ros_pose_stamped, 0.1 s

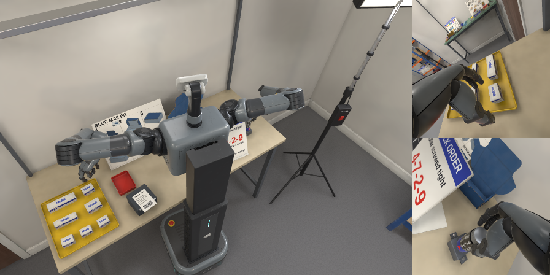R 275 -498 1010, 1 -1 -100, 75 66 0, 44, tips 17 16 124, 26 77 125, 6 77 124, -13 40 66. L 278 490 996, 0 0 -100, 48 -88 0, 71, tips 17 -3 124, 27 -90 125, 6 -90 125, -13 -40 67. Base. Camera -695 363 2290, 56 -32 -76, -44 -89 5
right_pose: {position: {x: 0.2752, y: -0.4984, z: 1.0096}, orientation: {x: 0.409, y: 0.912, z: -0.002, w: 0.006}}
right_gripper: {position: 0.0445}
right_thumb: {thumb_x: 0.0167, thumb_y: 0.0162, thumb_z: 0.1235}
right_index: {index_x: 0.0263, index_y: 0.0769, index_z: 0.1248}
right_middle: {middle_x: 0.0056, middle_y: 0.0775, middle_z: 0.1243}
right_ring: {ring_x: -0.0131, ring_y: 0.0401, ring_z: 0.0664}
left_pose: {position: {x: 0.2779, y: 0.4902, z: 0.9957}, orientation: {x: -0.969, y: -0.247, z: 0.001, w: 0.001}}
left_gripper: {position: 0.0708}
left_thumb: {thumb_x: 0.0167, thumb_y: -0.0027, thumb_z: 0.1238}
left_index: {index_x: 0.0275, index_y: -0.0898, index_z: 0.1249}
left_middle: {middle_x: 0.0056, middle_y: -0.0902, middle_z: 0.1246}
left_ring: {ring_x: -0.0131, ring_y: -0.0404, ring_z: 0.0667}
base: {forward: 0.0000, left: 0.0000, turn_left: 0.000}

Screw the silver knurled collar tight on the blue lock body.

right_pose: {position: {x: 0.2748, y: -0.4975, z: 1.0094}, orientation: {x: 0.172, y: 0.985, z: -0.002, w: 0.002}}
right_thumb: {thumb_x: 0.0166, thumb_y: 0.0165, thumb_z: 0.1235}
right_index: {index_x: 0.0265, index_y: 0.0773, index_z: 0.1246}
right_middle: {middle_x: 0.0056, middle_y: 0.0776, middle_z: 0.1244}
right_ring: {ring_x: -0.0132, ring_y: 0.0401, ring_z: 0.0663}
left_pose: {position: {x: 0.2788, y: 0.4900, z: 0.9956}, orientation: {x: -0.969, y: -0.247, z: 0.001, w: 0.002}}
left_gripper: {position: 0.0710}
left_thumb: {thumb_x: 0.0163, thumb_y: -0.0033, thumb_z: 0.1238}
left_index: {index_x: 0.0280, index_y: -0.0899, index_z: 0.1249}
left_middle: {middle_x: 0.0056, middle_y: -0.0904, middle_z: 0.1247}
left_ring: {ring_x: -0.0131, ring_y: -0.0404, ring_z: 0.0668}
